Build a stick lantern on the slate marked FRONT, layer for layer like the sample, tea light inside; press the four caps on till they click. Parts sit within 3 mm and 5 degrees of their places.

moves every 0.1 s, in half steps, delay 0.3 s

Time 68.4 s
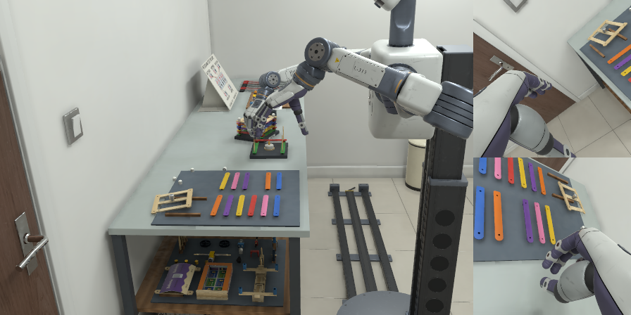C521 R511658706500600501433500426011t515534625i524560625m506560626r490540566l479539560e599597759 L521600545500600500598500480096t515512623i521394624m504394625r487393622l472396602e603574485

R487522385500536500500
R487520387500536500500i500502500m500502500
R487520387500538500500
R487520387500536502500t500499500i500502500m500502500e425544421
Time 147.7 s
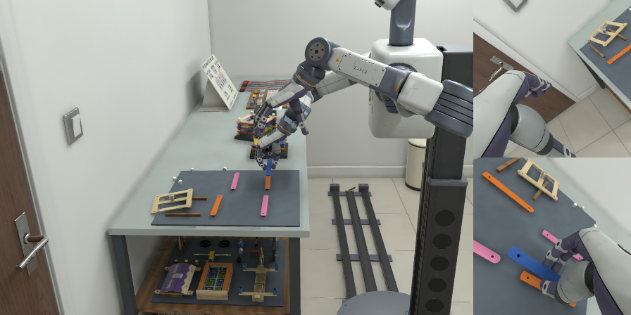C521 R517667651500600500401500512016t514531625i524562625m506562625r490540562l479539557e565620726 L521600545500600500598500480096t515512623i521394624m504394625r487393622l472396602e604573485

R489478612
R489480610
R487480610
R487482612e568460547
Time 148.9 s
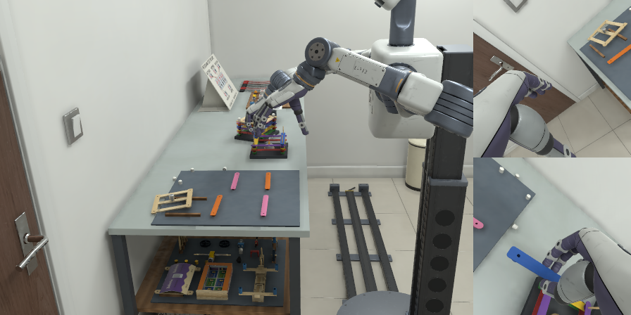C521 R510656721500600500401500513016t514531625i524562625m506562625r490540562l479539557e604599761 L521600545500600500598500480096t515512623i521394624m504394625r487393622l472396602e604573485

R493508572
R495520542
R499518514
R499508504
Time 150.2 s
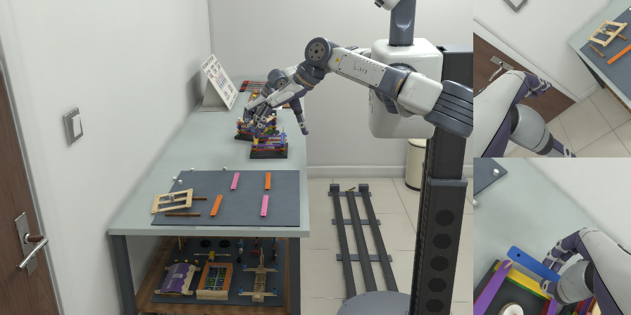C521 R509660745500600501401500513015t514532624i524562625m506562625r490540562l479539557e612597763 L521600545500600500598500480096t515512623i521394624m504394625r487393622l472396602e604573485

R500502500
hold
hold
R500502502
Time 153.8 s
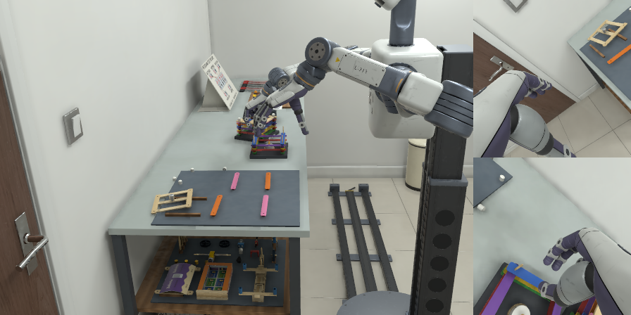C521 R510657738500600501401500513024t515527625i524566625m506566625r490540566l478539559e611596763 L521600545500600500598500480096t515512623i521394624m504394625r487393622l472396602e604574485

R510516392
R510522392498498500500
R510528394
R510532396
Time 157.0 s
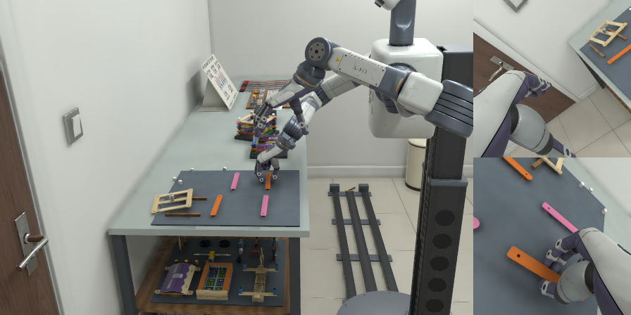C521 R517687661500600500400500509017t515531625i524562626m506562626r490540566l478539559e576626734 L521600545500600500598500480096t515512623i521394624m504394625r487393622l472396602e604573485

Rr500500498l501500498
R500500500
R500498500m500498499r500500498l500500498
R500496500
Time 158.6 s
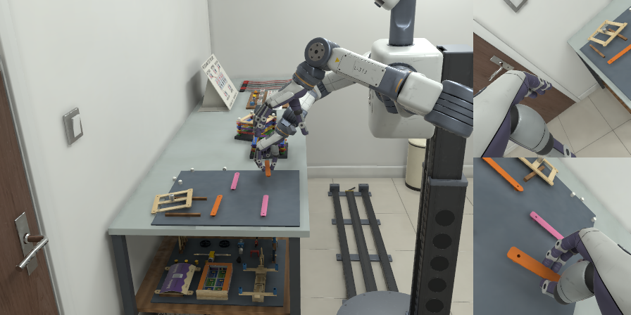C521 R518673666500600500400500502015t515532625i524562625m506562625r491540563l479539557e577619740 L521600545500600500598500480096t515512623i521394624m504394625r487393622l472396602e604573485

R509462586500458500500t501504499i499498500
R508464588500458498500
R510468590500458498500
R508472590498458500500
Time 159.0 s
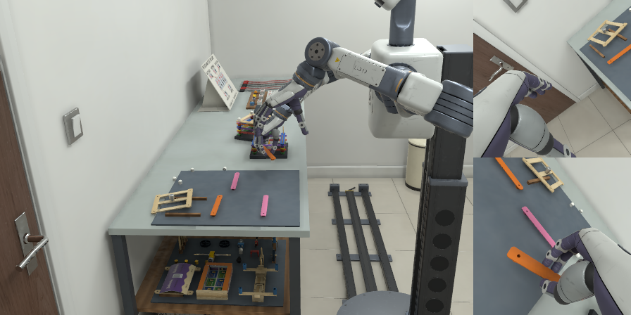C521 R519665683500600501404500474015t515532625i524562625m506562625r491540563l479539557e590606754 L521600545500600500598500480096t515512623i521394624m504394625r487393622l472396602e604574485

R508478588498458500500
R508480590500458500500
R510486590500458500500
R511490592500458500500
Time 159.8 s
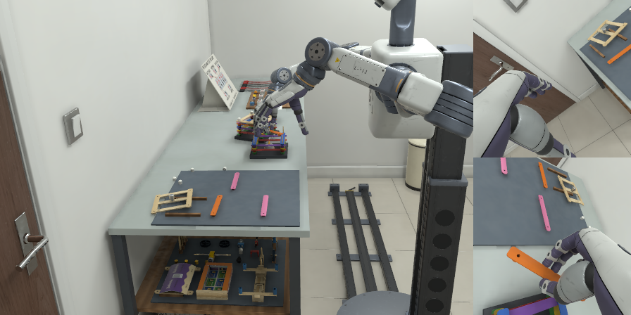C521 R523656720500600500434500425015t515532625i524562626m506562625r491540563l479539557e613593763 L521600545500600500598500480096t515512623i521394624m504394625r487393622l472396602e604574485

R509496592500458500500e477502495
R510496590502458500500e469504493
R508498588502460500500e459504491
R506502577502464498500
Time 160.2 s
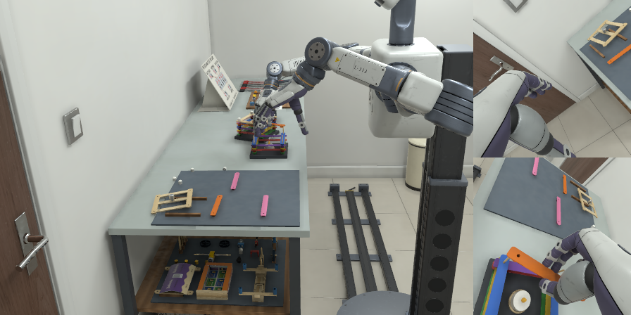C521 R525654739500600500459500409015t515532625i524562626m506562625r491540563l479539557e612593763 L521600545500600500598500480096t515512623i521394624m504394625r487393622l472396602e604573485

R503516552500476498500
R502524527502488500500
R502520511502496500500
hold
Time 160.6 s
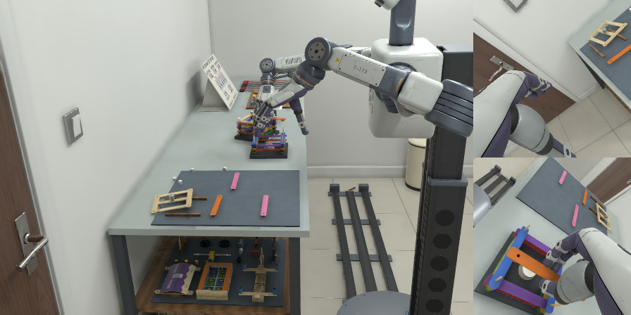C521 R527654756500600500484500401015t515532625i524562626m506562625r491540563l479539557e605594762 L521600545500600500598500480096t515512623i521394624m504394625r487393622l472396602e604573485

hold
hold
R501510506499500496500
R502518511497498493500
R502520509
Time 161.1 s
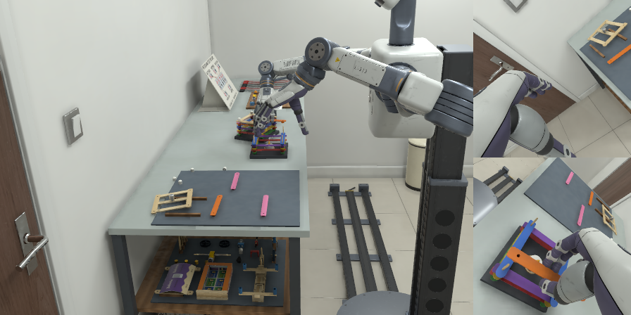C521 R527658758500600500487500401015t515532625i524562626m506562625r491540563l479539557e602596761 L521600545500600500598500480096t515512623i521394624m504394625r487393622l472396602e604573485

R500516502
R500512500
R500508500
R500504500500500498500
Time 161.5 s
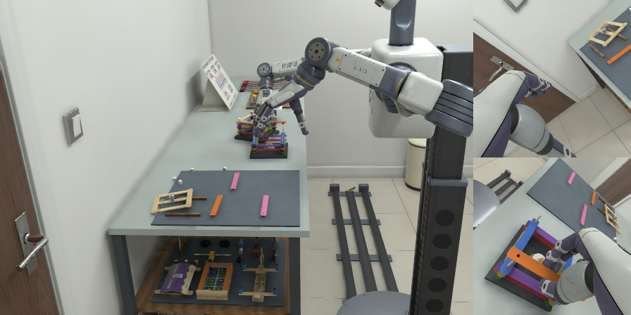C521 R528660759503600499488499401015t515532625i524562626m506562625r491540563l479539557e600597760 L521600545500600500598500480096t515512623i521394624m504394625r487393622l472396602e604573485

R500502500
hold
hold
hold
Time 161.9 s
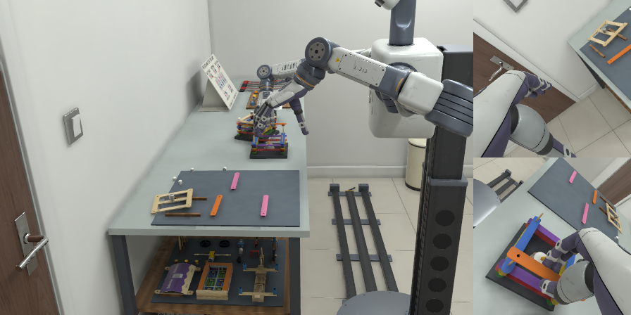C521 R528662759503600499488499401015t515532625i524562626m506562625r491540563l479539557e599598759 L521600545500600500598500480096t515512623i521394624m504394625r487393622l472396602e604573485

hold
R502502500
R500506500
R500508500
R500508500
R500508500
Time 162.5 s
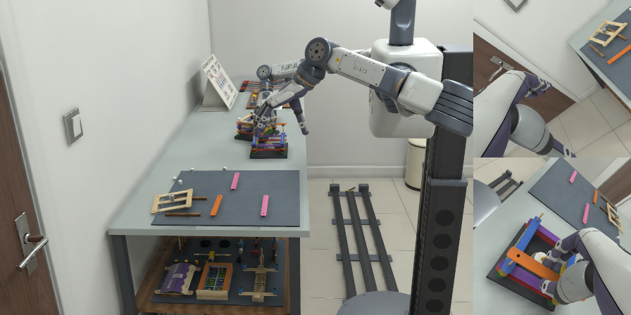C521 R528662759503600499488500401015t515532625i524562626m506562625r491540563l479539557e599598759 L521600545500600500598500480096t515512623i521394624m504394625r487393622l472396602e604573485

R500512500
R500518500
R500524500
R500530500
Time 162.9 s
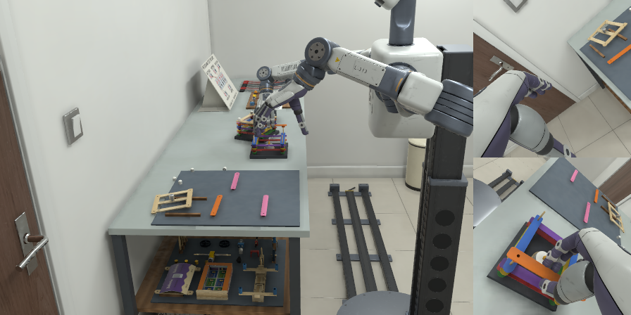C521 R528664760503600499488500401015t515532625i524562626m506562625r491540563l479539557e599599759 L521600545500600500598500480096t515512623i521394624m504394625r487393622l472396602e604573485

R500526500
R500518500t500503500m500499500
R500508500t500501500i500499500
Rt500499500i500501500m500501500
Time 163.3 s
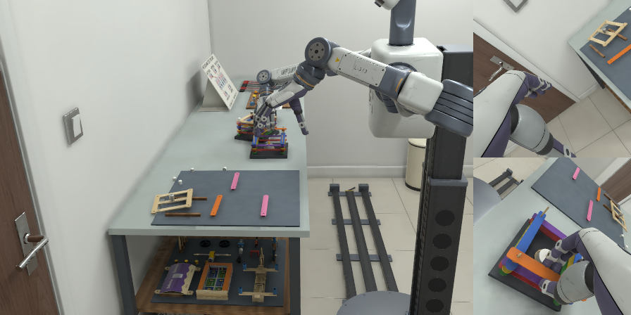C521 R528669759504600499488499401015t515532625i524562626m506562625r491540563l479539557e598601758 L521600545500600500598500480096t515512623i521394624m504394625r487393622l472396602e604573485

Rt500497500i500504500m500503500
Rt500496500i500505500m500505500
hold
Rm500502500r500500502l500500501
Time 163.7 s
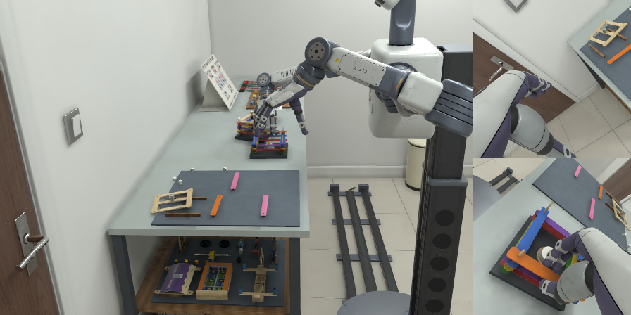C521 R528671760503600499488500401016t515531625i524562626m506562626r491540563l479539557e597602758 L521600545500600500598500480096t515512623i521394624m504394625r487393622l472396602e604573485

Rl500500502
hold
Rr499500502l500500502
hold
Ri500499500
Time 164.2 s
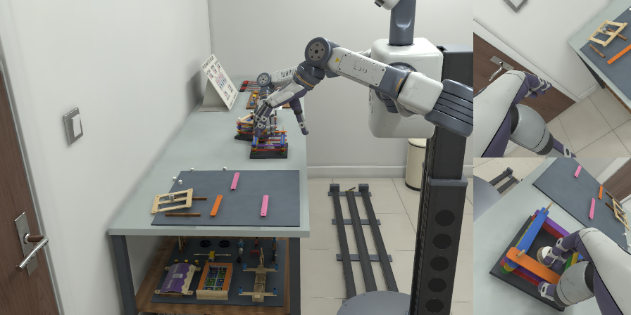C521 R528671760503600499488500401025t515527625i524567626m506567626r491540564l479539558e597602758 L521600545500600500598500480096t515512623i521394624m504394625r487393622l472396602e604573485

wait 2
R500484500
R500462500
R498430498e512468511
R496412489500502500500e518460512
R484428458500512500500
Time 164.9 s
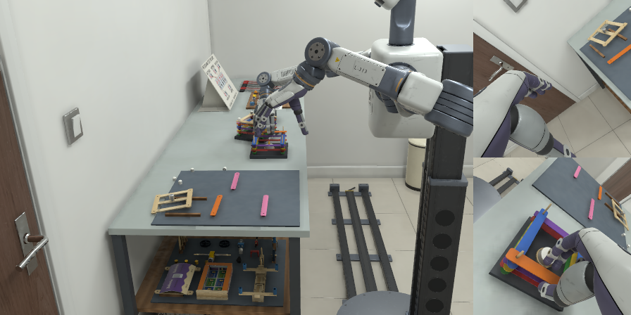C521 R528669760503600499488499401025t515527625i524566626m506567626r490540566l478539560e598601758 L521600545500600500598500480096t515512623i521394624m504394625r487393622l472396602e604573485

R471460424500524500500
R460490400500532500500
R457504395500534500500
R458510391500536502500e496500499
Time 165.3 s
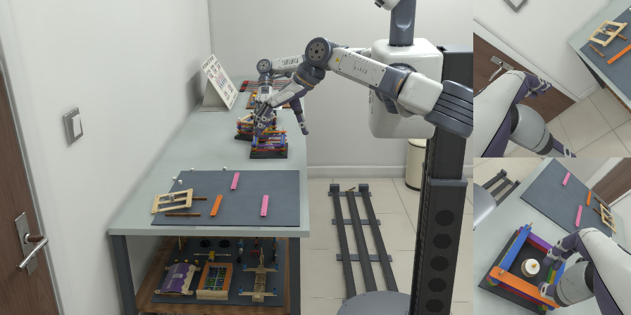C521 R526654754503600499482500402025t515527625i524566626m506567626r490540566l478539560e601595760 L521600545500600500598500480096t515512623i521394624m504394625r487393622l472396602e604574485

R456508391500536502500e489500496
R458510391500536502500e479500494
R456512389500534502500e470504489
R456514391500534502500e460504485
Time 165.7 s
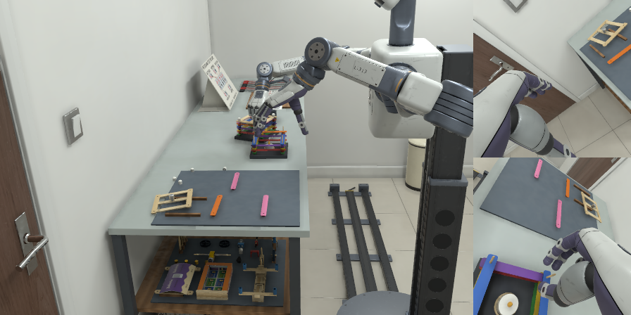C521 R517655733503600499459500409025t515527625i524566626m506567626r490540566l478539560e602595761 L521600545500600500598500480096t515512623i521394624m504394625r487393622l472396602e604573485

R455514392500536500500e455498482
R457518393500536500500
R459518393500534500500
R458518391500536502500
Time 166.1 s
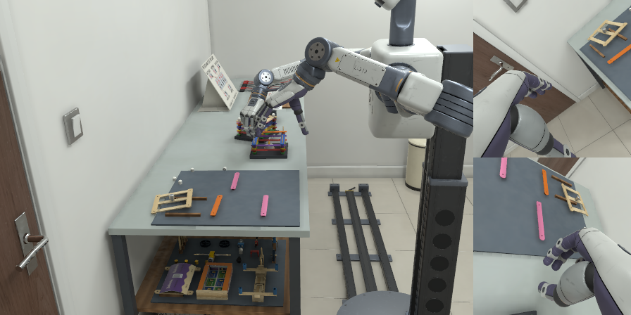C521 R508657710502600499438500421025t515527625i524566626m506567626r490540566l478539560e596595759 L521600545500600500598500480096t515512623i521394624m504394625r487393622l472396602e604573485

R458520391502536502500
R457520393502536500500
R457520393500536500500
R457522395500536500500
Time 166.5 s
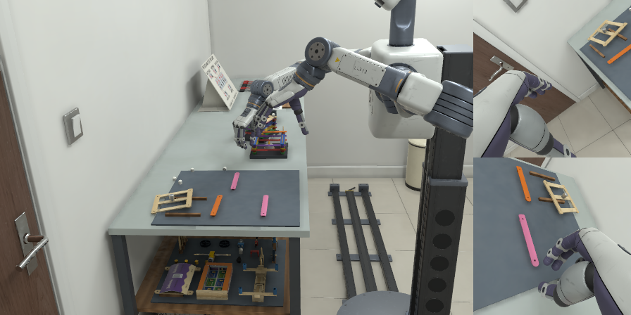C521 R499661688502600499421501439025t515527625i524566626m506567626r490540566l478539560e583596752 L521600545500600500598500480096t515512623i521394624m504394625r487393622l472396602e604574485

R457522393500536502500e426526417
R457520393502536502500
R457520393502536502500
R457522393500536500500
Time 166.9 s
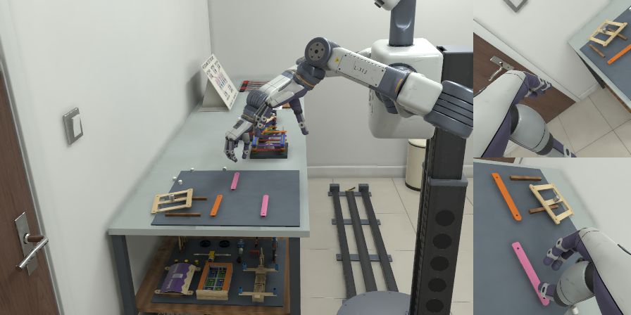C521 R490666666502600499408501460025t515527625i524566626m506567626r490540566l478539560e568600739 L521600545500600500598500480096t515512623i521394624m504394625r487393622l472396602e604574485

R457520393500534500500e446524380
R459522393502534500500e453518372
R459520395502534502500e463520364
R461522396502534502500e475518358
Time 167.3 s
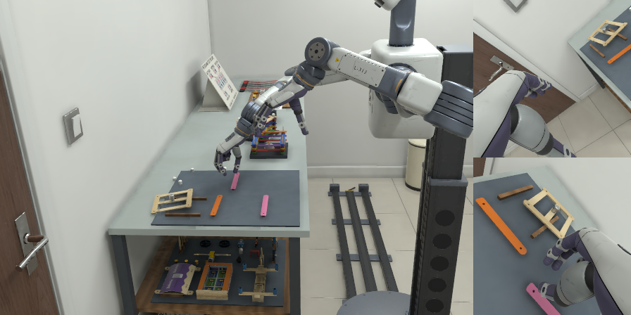C521 R481670644501600499401501484025t515527625i524566626m506567626r490540566l478539560e554606719 L521600545500600500598500480096t515512623i521394624m504394625r487393622l472396602e604574485

R464524407500532500500e486514360
R475528435500522500500
R486530470
R495522495502504502500
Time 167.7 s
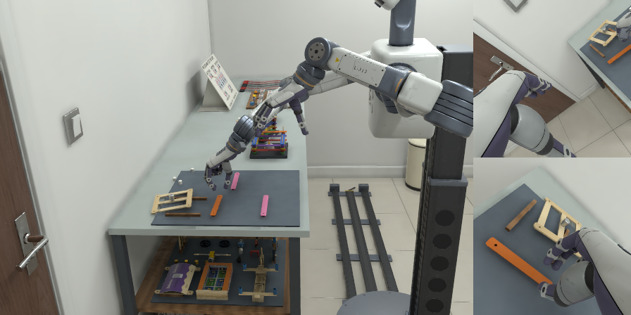C521 R473674623501600500400501507025t515527625i524566626m506567626r490540566l478539560e546610692 L521600545500600500598500480096t515512623i521394624m504394625r487393622l472396602e604573485

hold
R500500502500500500500
R500500500
hold
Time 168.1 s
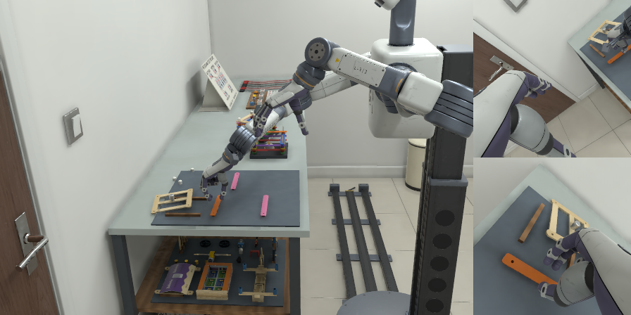C521 R470679617500600500401500515025t515527625i524566626m506567626r490540566l478539560e546612676 L521600545500600500598500480096t515512623i521394624m504394625r487393622l472396602e604573485

R500508500
R500522502
R500532502
R500530500
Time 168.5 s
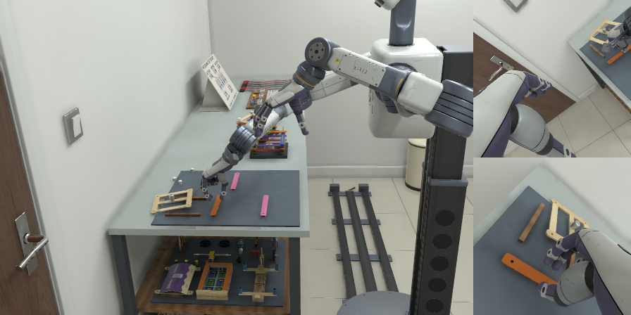C521 R470679617500600500401500515025t515527625i524566626m506567626r490540566l478539560e546612676 L521600545500600500598500480096t515512623i521394624m504394625r487393622l472396602e604573485

R500524498e508520491
R500520498e509520494
R500514500e507516495
Re504508499
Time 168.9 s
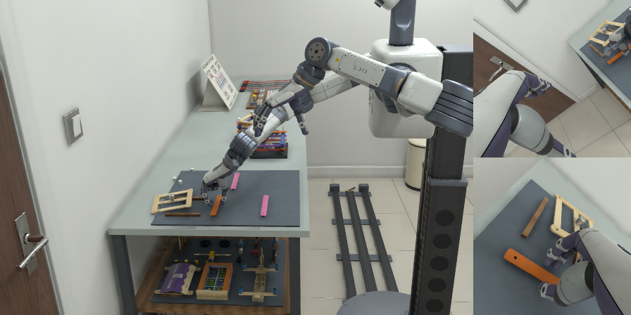C521 R470684617500600500401500515025t515527625i524566626m506567626r490540566l478539560e547615675 L521600545500600500598500480096t515512623i521394624m504394625r487393622l472396602e604573485

hold
Rt500501499i500501499
Rt500507500i500493500m500495500
Ri500494500
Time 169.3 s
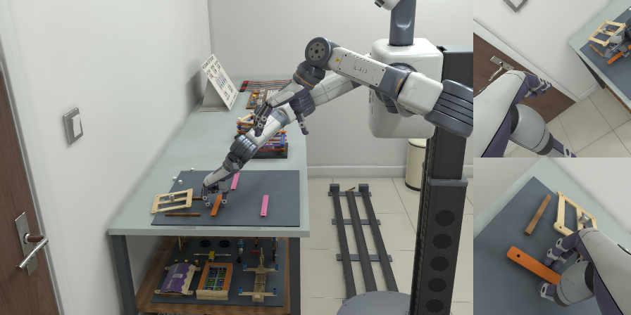C521 R470687617500600500401500515025t515527625i524566626m506567626r490540566l478539560e548618674 L521600545500600500598500480096t515512623i521394624m504394625r487393622l472396602e604573485

R500502500t500506500m500495500
Rt500504499i500493499m500494499
Rt500504499i500497499m500499499
Rt501506498m500499499r500500499l501500499
R500502500r500501498l501500498
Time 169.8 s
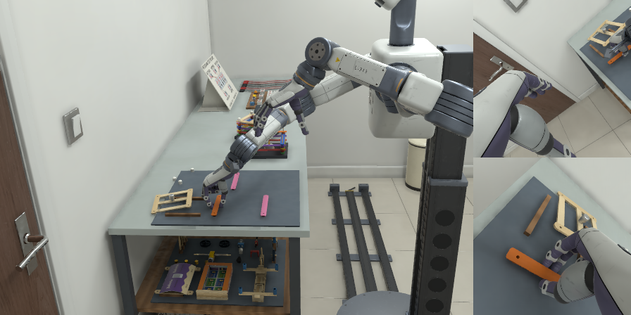C521 R470686617500600500401500515016t515531625i524561626m506562626r490540566l478539560e548618674 L521600545500600500598500480096t515512623i521394624m504394625r487393622l472396602e604573485

R500500500r500500497
R500498500i499497499r500501498l500500498
R500496500
R500494500
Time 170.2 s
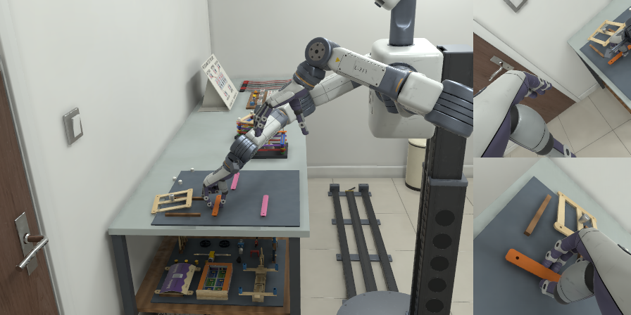C521 R470687617501600500401500515015t515531625i524561626m506562625r490540565l479539559e548618674 L521600545500600500598500480096t515512623i521394624m504394625r487393622l472396602e604573485

hold
hold
hold
R500484502
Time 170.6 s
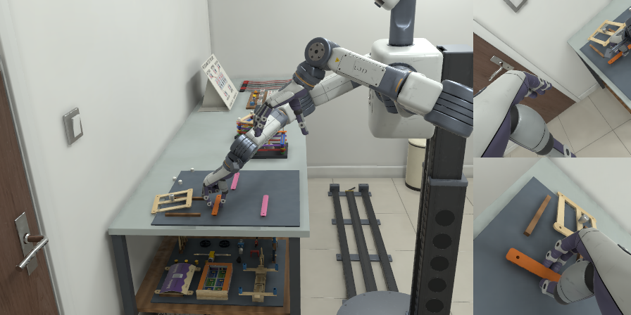C521 R470686617500600500401500515015t515532624i524561626m506562625r490541563l479539557e548618674 L521600545500600500598500480096t515512623i521394624m504394625r487393622l472396602e604573485

R501466504500498500500
R508444520500492500500
R518436541500484500500
R529446567500474500500e500474616
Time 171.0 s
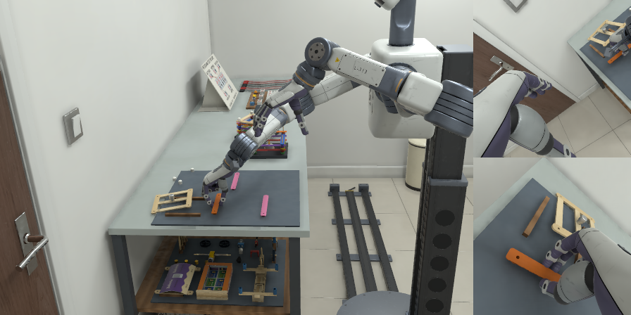C521 R470684617500600500401500515015t515532624i524561626m506562625r490541563l479539557e548618675 L521600545500600500598500480096t515512623i521394624m504394625r487393622l472396602e604573485

R541464588500464500500e514478638
R545476597500460500500e528484639
R546480600498458500500e539480635
R549480598498458498500
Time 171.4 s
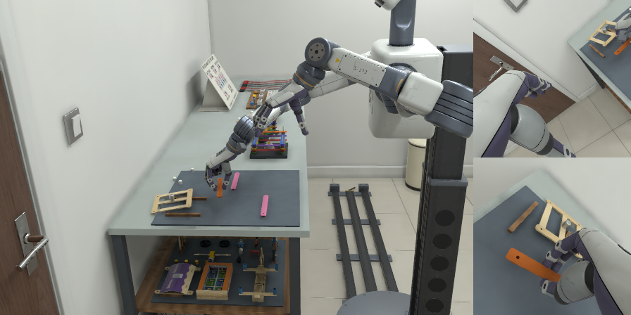C521 R474673627500600501400500501015t515532624i524561626m506562625r490541563l479539557e547613690 L521600545500600500598500480096t515512623i521394624m504394625r487393622l472396602e604573485

R548480600500458498500
R548480600500460500500
R546480600500460500500
R546480602500458498500e567462590
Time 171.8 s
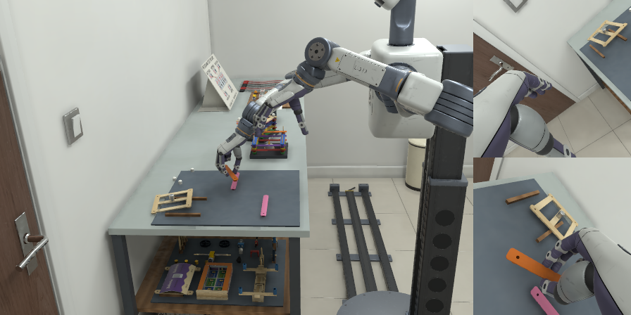C521 R484668647500600500404500472015t515532624i524561626m506562625r490541563l479539557e554609718 L521600545500600500598500480096t515512623i521394624m504394625r487393622l472396602e604573485

R546480600500458498500e567460580
R546480600498460498500
R546480600498460498500
R545478599500462500500
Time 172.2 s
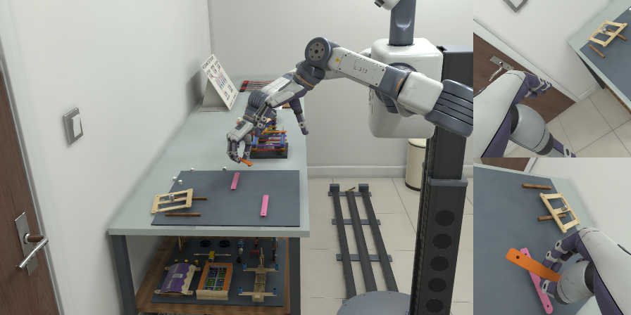C521 R494664667500600501416500446015t515532624i524561626m506562625r490541563l479539557e567603738 L521600545500600500598500480096t515512623i521394624m504394625r487393622l472396602e604573485

R546480602500466500500
R547482598500466498500
R542484591500464498500
R534488573500462500500e537492518
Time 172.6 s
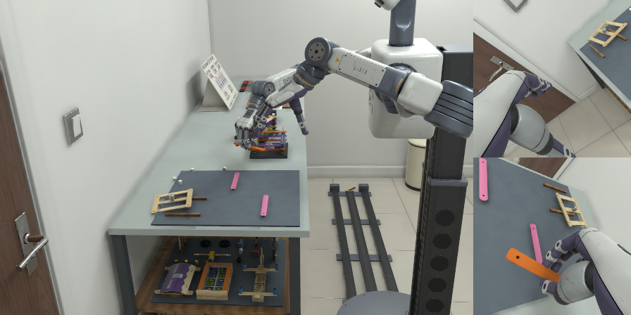C521 R504659687499600500433500425015t515532624i524561626m506562625r490541563l479539557e582598751 L521600545500600500598500480096t515512623i521394624m504394625r487393622l472396602e604574485

R528494559500460500500
R530494570500462500500
R540494590500466498500
R546494600500466500500
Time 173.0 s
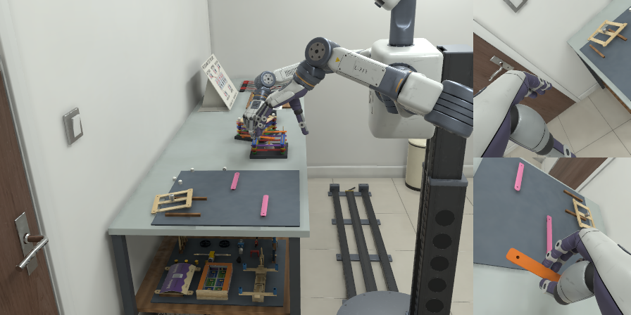C521 R512656704499600500454500411015t515532624i524561626m506562625r490541563l479539557e594597757 L521600545500600500598500480096t515512623i521394624m504394625r487393622l472396602e604574485

R544496591500466500500
R530506563500474500500
R514516532502486498500
R504516511502494498500
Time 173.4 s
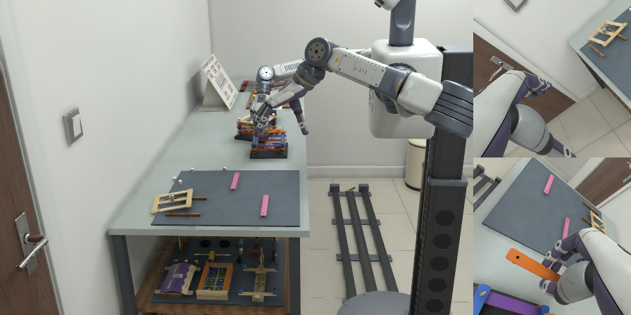C521 R520655722499600500478500403015t515532624i524561626m506562625r490541563l479539557e600597760 L521600545500600500598500480096t515512623i521394624m504394625r487393622l472396602e604574485

hold
hold
hold
R503510505500506500500e505492503
